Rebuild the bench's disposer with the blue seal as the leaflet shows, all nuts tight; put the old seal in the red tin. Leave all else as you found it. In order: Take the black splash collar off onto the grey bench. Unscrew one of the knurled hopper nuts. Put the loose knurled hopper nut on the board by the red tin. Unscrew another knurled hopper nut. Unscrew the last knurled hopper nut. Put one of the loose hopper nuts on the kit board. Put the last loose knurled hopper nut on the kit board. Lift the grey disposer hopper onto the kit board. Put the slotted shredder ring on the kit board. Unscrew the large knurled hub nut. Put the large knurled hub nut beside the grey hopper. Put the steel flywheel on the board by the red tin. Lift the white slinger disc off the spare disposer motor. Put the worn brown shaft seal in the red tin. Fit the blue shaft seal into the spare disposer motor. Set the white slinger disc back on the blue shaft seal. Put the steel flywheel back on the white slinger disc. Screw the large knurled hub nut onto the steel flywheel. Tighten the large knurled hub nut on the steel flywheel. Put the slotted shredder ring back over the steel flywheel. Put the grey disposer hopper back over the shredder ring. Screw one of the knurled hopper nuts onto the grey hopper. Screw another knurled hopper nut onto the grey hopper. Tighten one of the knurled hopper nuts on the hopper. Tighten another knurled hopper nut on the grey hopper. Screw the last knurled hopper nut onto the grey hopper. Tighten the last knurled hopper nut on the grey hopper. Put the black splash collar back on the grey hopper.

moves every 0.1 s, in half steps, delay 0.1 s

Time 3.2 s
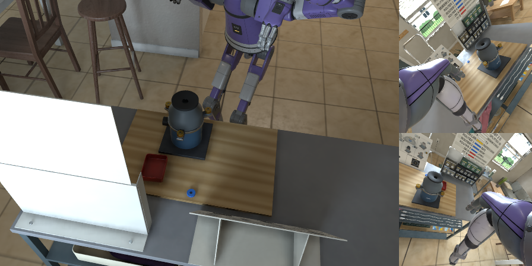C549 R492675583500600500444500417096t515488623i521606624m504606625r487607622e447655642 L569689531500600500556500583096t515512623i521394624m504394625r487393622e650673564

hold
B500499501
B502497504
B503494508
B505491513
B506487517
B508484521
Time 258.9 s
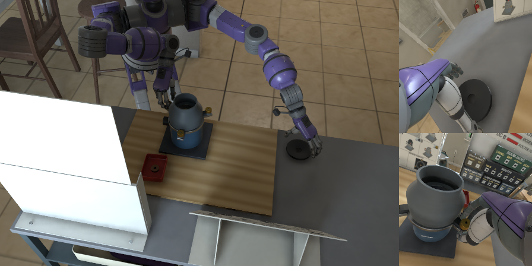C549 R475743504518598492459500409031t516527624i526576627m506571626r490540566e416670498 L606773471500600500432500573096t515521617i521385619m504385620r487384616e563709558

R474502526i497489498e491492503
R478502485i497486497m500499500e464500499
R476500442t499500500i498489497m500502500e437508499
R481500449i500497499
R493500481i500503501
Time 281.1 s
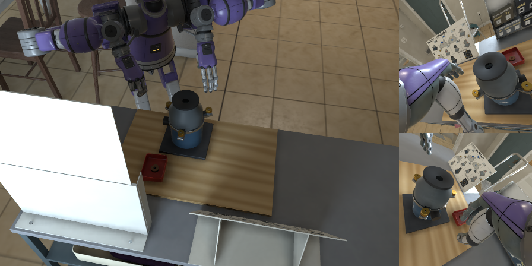C549 R449719494501600500554500416026t515526624i524568625m506568625r490540566e360683514 L513717510500600500478500598096t517522618i522385619m504385620r487384616e570672582

L556512571t498500500
L546508557
L534506542
L517504521
hold
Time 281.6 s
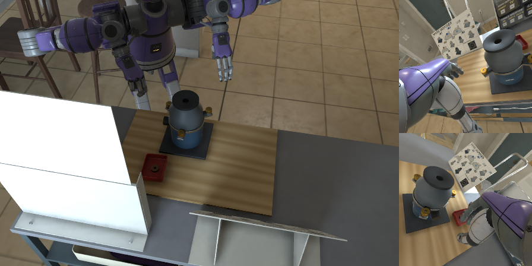C549 R449719494501600500554500416026t515526624i524568625m506568625r490540566e360683514 L525719525500600500478500598096t515521618i522385619m504385620r487384616e576680600

hold
hold
hold
hold
hold
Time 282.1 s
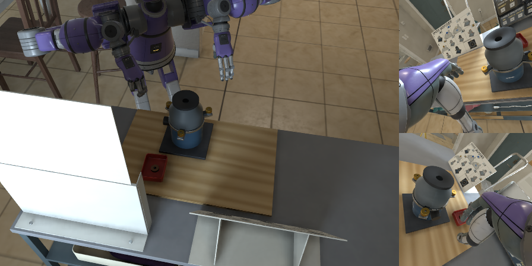C549 R449719494501600500554500416026t515526624i524568625m506568625r490540566e360683514 L525719525500600501478500598096t515521618i522385619m504385620r487384616e576680600

L500500500
hold
hold
hold
hold
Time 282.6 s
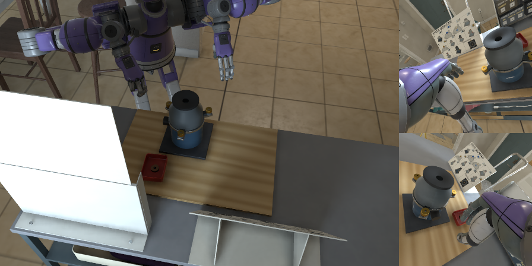C549 R449720494501600500554500416026t515526624i524568625m506568625r490540566e360683514 L525719525500600501478499598096t515521618i522385619m504385620r487384616e576680600

done
